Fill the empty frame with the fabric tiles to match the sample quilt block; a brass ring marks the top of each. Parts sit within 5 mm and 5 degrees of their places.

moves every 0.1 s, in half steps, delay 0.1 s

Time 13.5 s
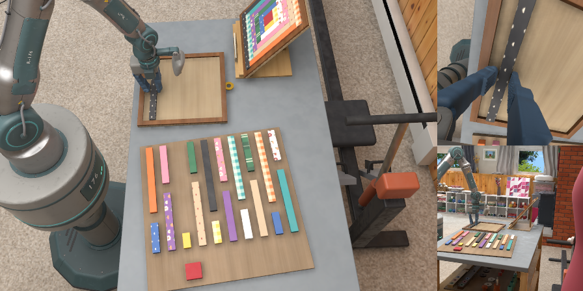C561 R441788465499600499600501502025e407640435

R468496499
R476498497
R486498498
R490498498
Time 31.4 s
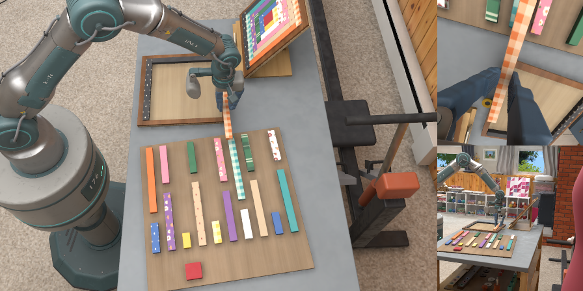C561 R495779439494600499400494494020e432651416

R444498591
R450498581502502500500
R459502568
R470508549502502500500
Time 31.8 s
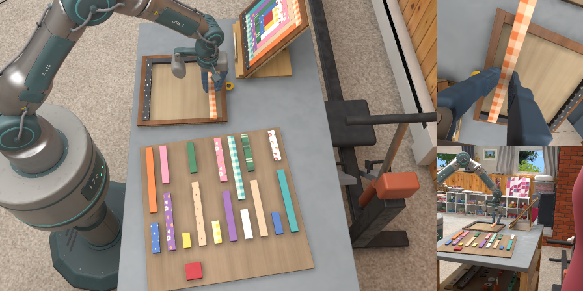C561 R485780458494600499400494496020e427650426

R483514527
R492512510
hold
hold
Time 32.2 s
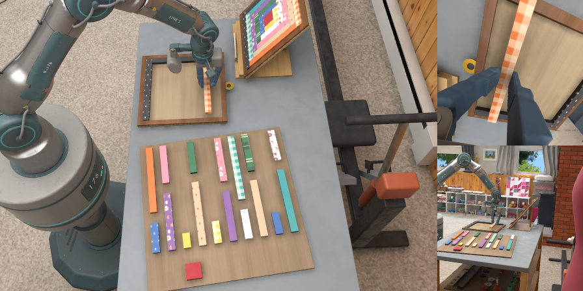C561 R482783463494600500400494497020e426651430

hold
R510508496498502496500
R520520495498504492500
R516520497
R504512498
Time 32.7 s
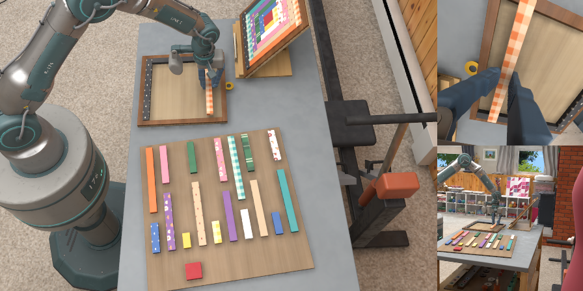C561 R484785463496600499400496499020e427653431

R498504500
R496504502502500498500
R496508500
R498510498500500500510
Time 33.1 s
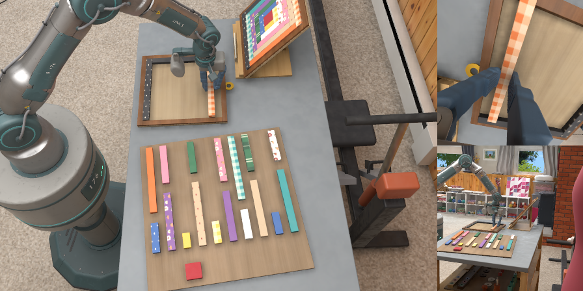C561 R485787463498600500400498499020e428654431

R498506498500500500505
hold
hold
hold
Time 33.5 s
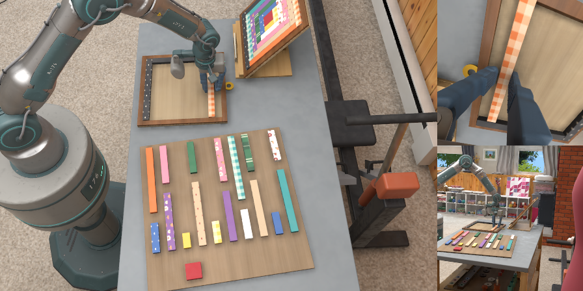C561 R485789463498600500400498499025e429655432

R498490500500498492500
R500486500500498484500
R510486500500498488500
R524492501
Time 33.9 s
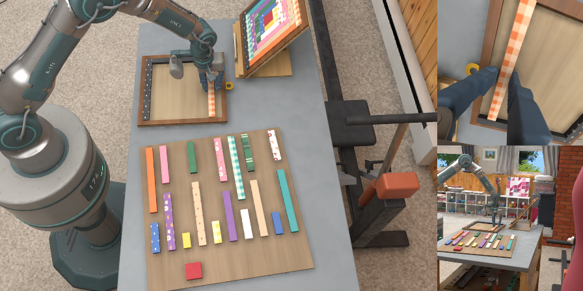C561 R485788463503600500400503498025e427653431

R526498499
R518498499
R510498498
R504498498
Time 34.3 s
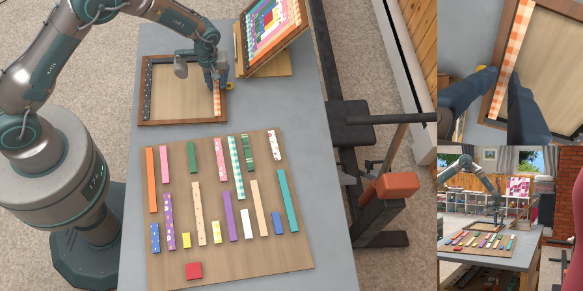C561 R490787464505600500400505497025e428654431

R502498498
hold
hold
R494496498
R490490498
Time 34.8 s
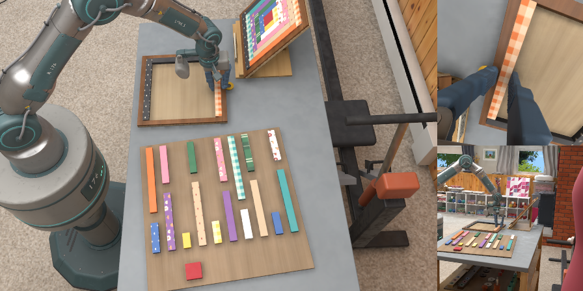C561 R491788464505600500400505497025e429655431

R490474498500502498500
R492458496500506500504
R490452486500518500500
R486454474500534502500
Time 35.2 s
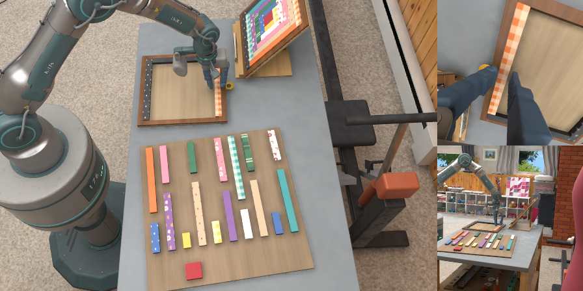C561 R489783463505600500400505499025e426651430

R477458457502550502500
R470464443502562502500
R463472432501568504500
R460480427501572504500
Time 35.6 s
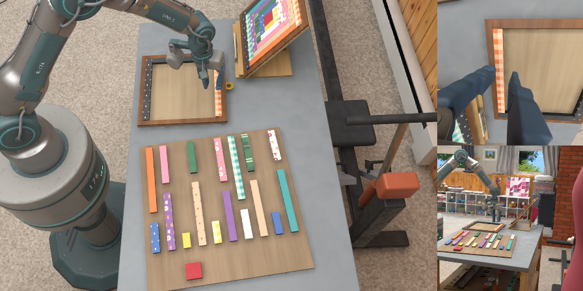C561 R485775455504600499406504533029e421644424

R460486426502572504500
R459490424502574503500
R460494423503574503500
R459496424502574501500
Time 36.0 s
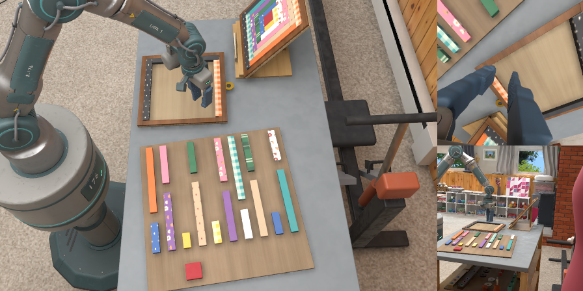C561 R477772439501600499437501578029e416637416

R457496425502572501500
R459496423502572501500
R460498422504574501500
R460498424504574501500
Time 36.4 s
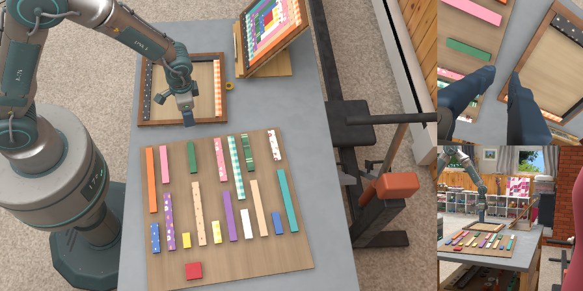C561 R469771423500600501487499599029e410632407

R460498424502572500500
R459498425502572500500
R459498424502572499500
R460498424502574499500
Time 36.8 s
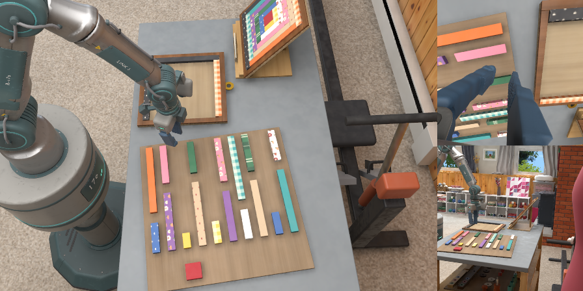C561 R460771407502600504541496591029e405629399

R460498424502574499500
R460498424499572498500
R462498426499568499500
R464500432499564497500
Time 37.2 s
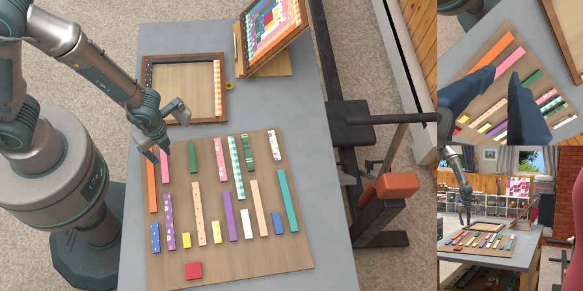C561 R452771391505600504583494556029e399626391

R471500443499554497500
R477504453498540499500
R483510469498524499500
R491514484498510500500
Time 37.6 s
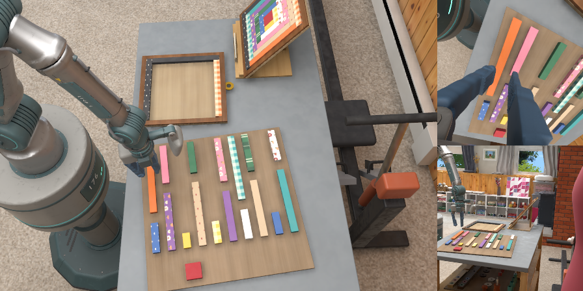C561 R446772378507600502598493518029e396625386

R495510493
hold
R498498500500500500500
hold
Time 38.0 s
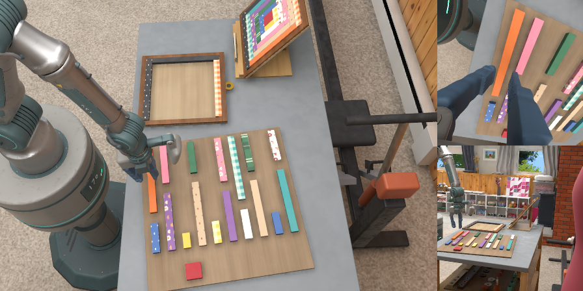C561 R445774376507600501599493514029e397625385

hold
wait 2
R498498502
R497500504
hold
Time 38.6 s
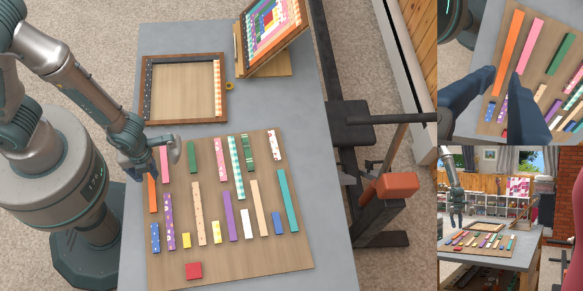C561 R445774376507600501599493513029e397625385

hold
hold
R497516504
R497534506
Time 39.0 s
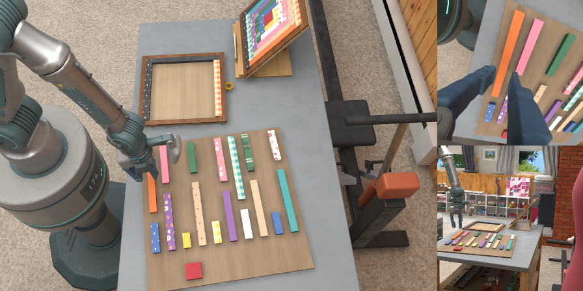C561 R445775376507600501599493513029e398625385

R497546506
R497544504500502500500
R496540501
R496532501
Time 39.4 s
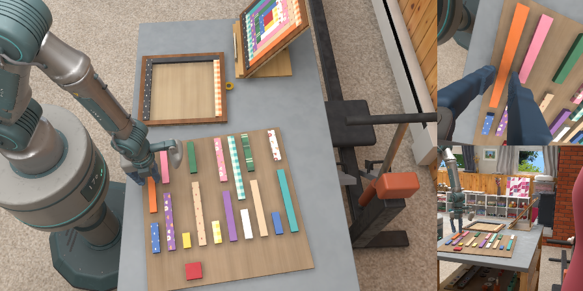C561 R444785377507600501599493513029e407630384

R496522499
R496512499
hold
R498500502
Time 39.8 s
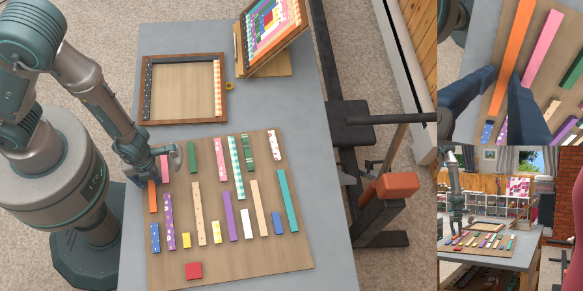C561 R444789377507600501599493513029e413633382

hold
hold
R498498500500500500486
hold
hold
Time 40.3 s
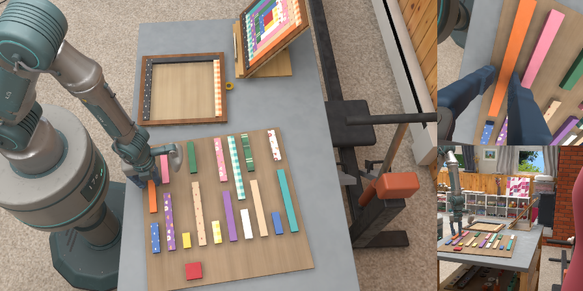C561 R444789377507600501599493513027e413634382

hold
R500494500
R500478502500500500492
R499460506500496500500
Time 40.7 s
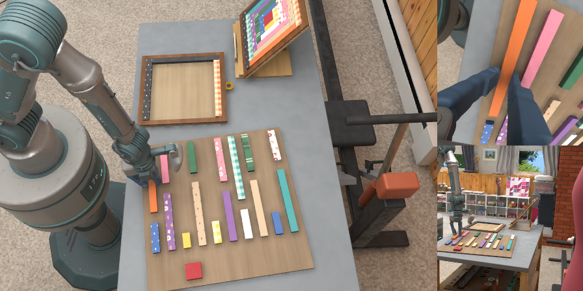C561 R444789377507600501599493513020e413633382

R504454527500484500500
R513462550500470500500
R522474575500454500500
R528484594500444500500
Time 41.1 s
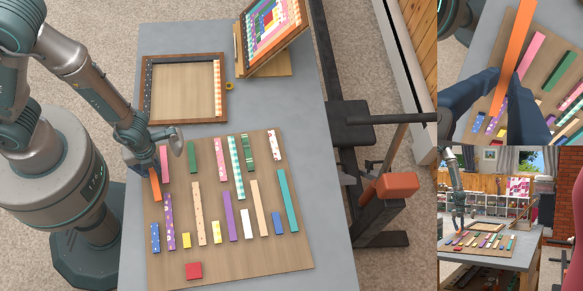C561 R447780387507600502594493533020e405628389

R530492605502440501500
R532496607502438501500
R531498608502436501500
R531498608503436500500
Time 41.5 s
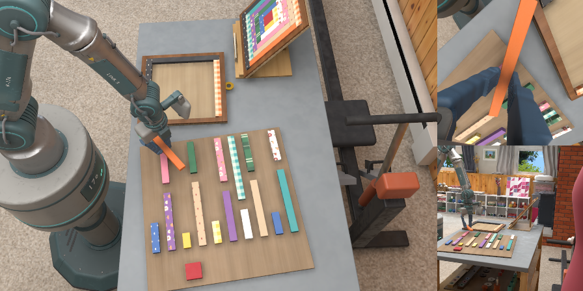C561 R453779406505600503574495567020e407629398

R530498607503436500500
R531498604503436500500
R530498603503438501500
R527498599503440501500
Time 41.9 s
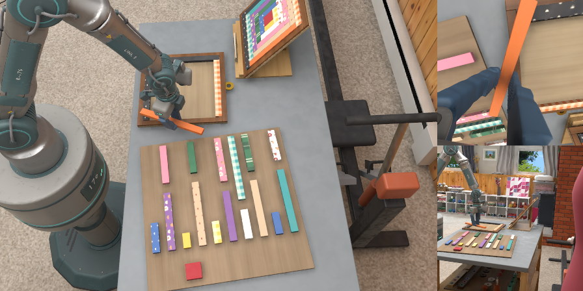C561 R460779429502600505535495594020e411633409

R524502587502448499500
R521506569502458500500
R512512543502474500500
R504516520502488500500
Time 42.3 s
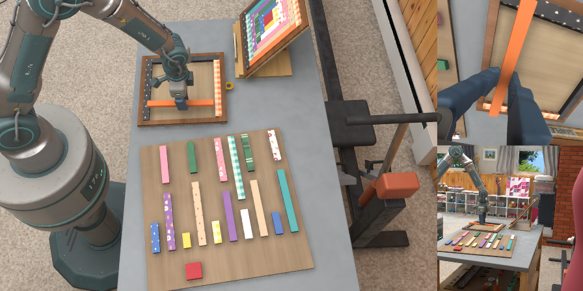C561 R465780446500600505500495600020e415638418

R500510504
R498502500
hold
hold
hold
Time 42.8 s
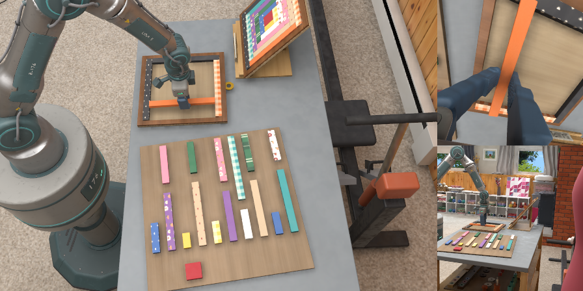C561 R466783448500600506497494600020e417640420

hold
R498496496
hold
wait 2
R496506486504500496500
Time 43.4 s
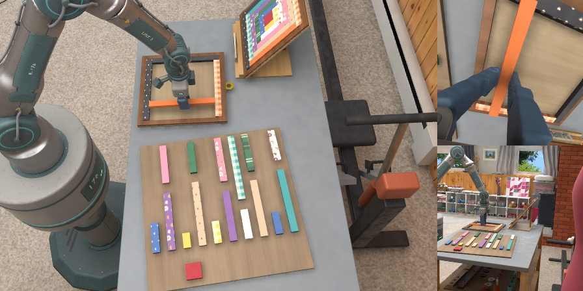C561 R466783447500600506497494600020e417639420

R497512476506502494500
R497514480
R496510494
R496508500
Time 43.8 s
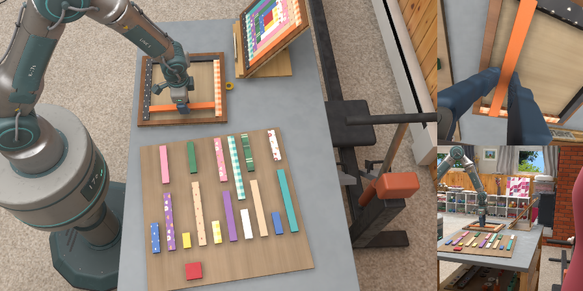C561 R466785444502600509498491600020e418640418

R496504500
R496510498500500504500
R496514498500500506510
R498512498502500504505
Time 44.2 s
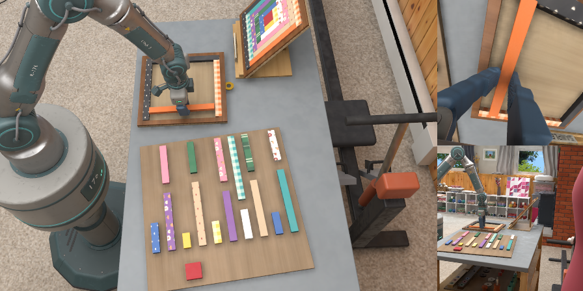C561 R465787444501600508498492600020e419641419

hold
hold
hold
hold
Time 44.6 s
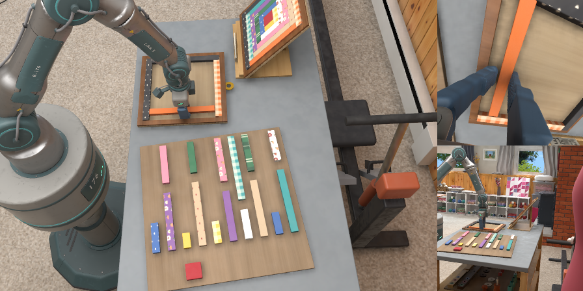C561 R465789444499600509498491600025e421642419

R496496500496500500500
R488492500484500500500
R484486498474500499500
R488488486478500497500
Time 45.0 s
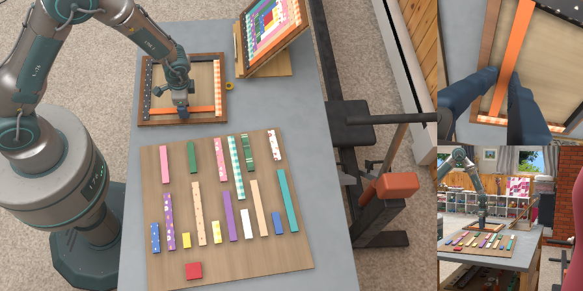C561 R464789444499600504498496600025e420642421

R495494472
R497498468
R499496476
R498496486
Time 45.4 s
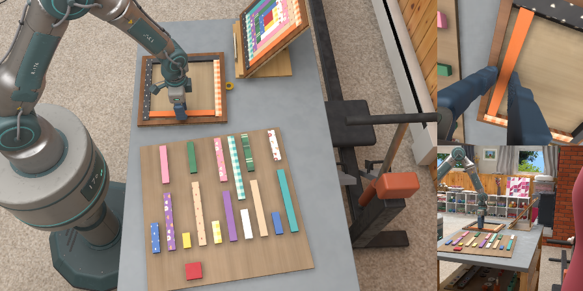C561 R463787440500600495498505600025e418641422

R498498492
hold
hold
R498498500
R498492504
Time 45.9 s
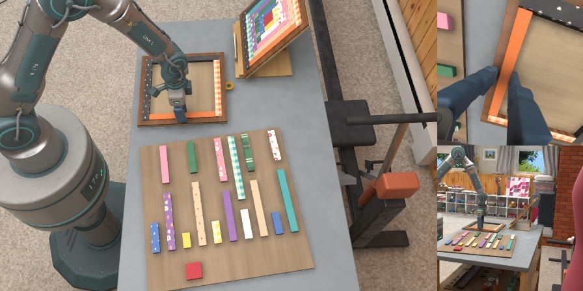C561 R463787438500600495498505600025e418641421

R498476504
R500458498500504500500
R510448484502518500500
R524448470504532500500
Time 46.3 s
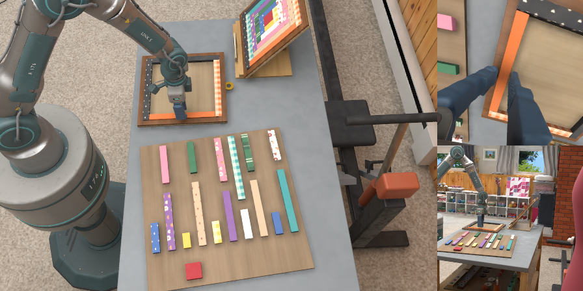C561 R463783439500600495499505600025e416639420

R542454451504546500500
R556462436504556500500
R565474426505562497500
R567482422505562496500
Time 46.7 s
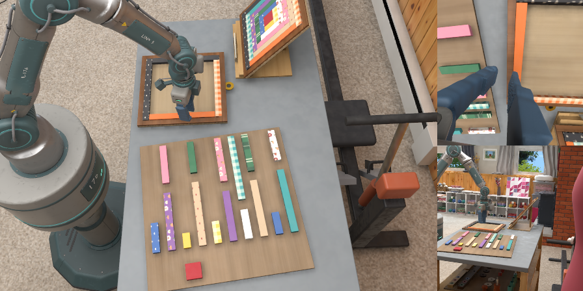C561 R472773429499600498531502595025e415636411

R569490420503562497500
R569494421502562496500
R570498420502562496500
R568496418503562494500
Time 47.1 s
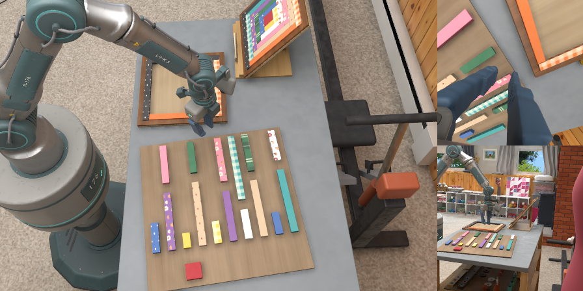C561 R487771413501600501571499571025e421638402

R568498421502560494500
R564498424501558494500
R555500435501550494500
R543504449499538496500
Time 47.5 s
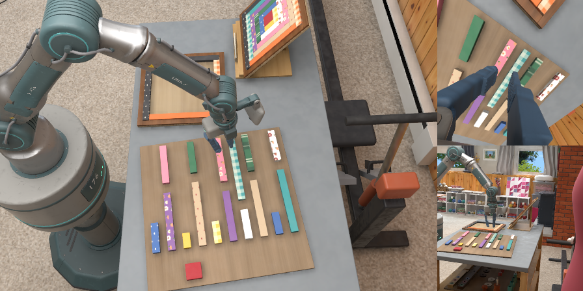C561 R502771396504600503595495532025e428643394

R528510470499522496500
R513514484498510498500
R503510494
hold
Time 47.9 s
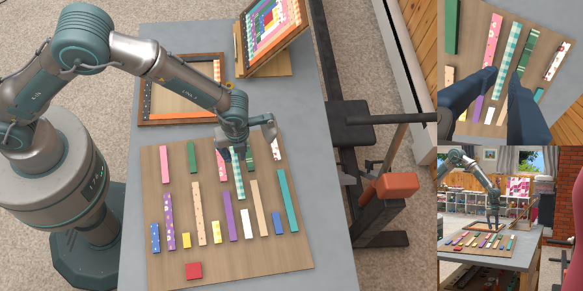C561 R509774388506600502599493513025e432647390

hold
hold
hold
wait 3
R496516499
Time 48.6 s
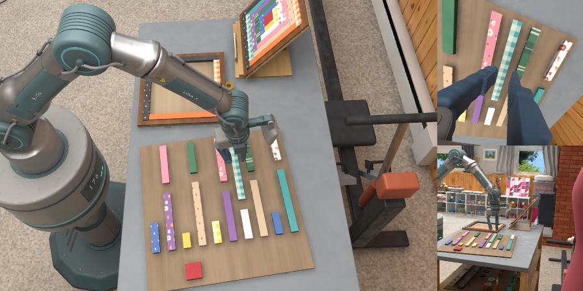C561 R509774388507600501599493513025e432648391

R498534498
R498546498
R498546498
R498540498
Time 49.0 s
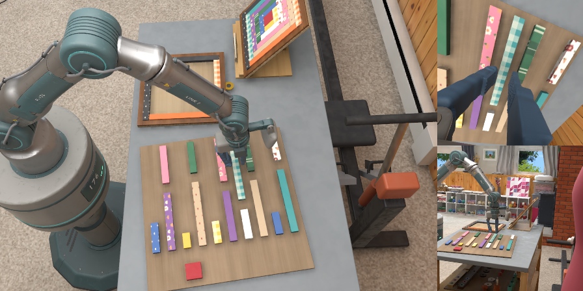C561 R509781388506600501599494513025e435651390

R496532499
R498522500
R496514499
R498504500
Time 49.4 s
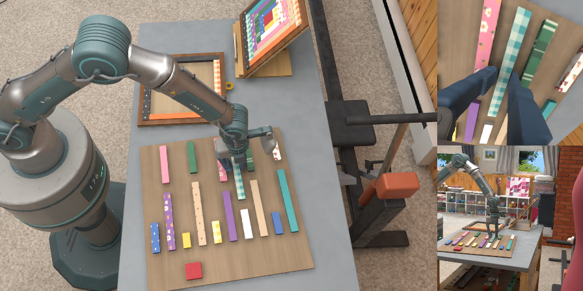C561 R509789388506600501599493513025e439655390

hold
hold
R498498500500500498489
hold
hold
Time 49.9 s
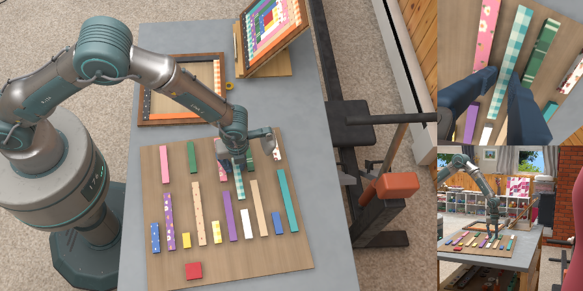C561 R509790388507600501599493513024e439655390

hold
R498486500
R498466500500500500492
R486452514
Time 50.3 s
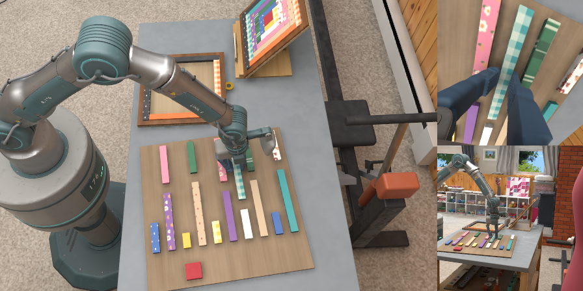C561 R509789388507600501599493513021e439655390

R464452541500502502500
R447464565500504502500
R435480578
R431490584500502500500
